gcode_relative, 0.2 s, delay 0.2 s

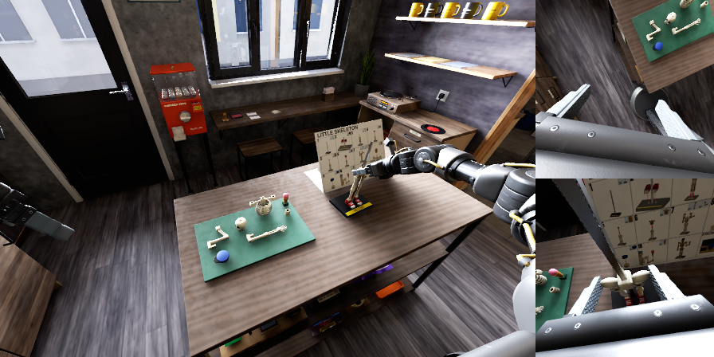R 706 -586 208, 74 16 -65, 21 -98 0, 77. L 457 298 442, 23 -13 -96, -50 -86 0, 110. Base. Camera 133 -22 730, 75 -20 -63, -26 -97 0

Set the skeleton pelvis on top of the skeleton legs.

T1 G91 G1 X-11.0 Y-2.2 Z8.9 A0.0 B-0.4 C-0.1 S91.9
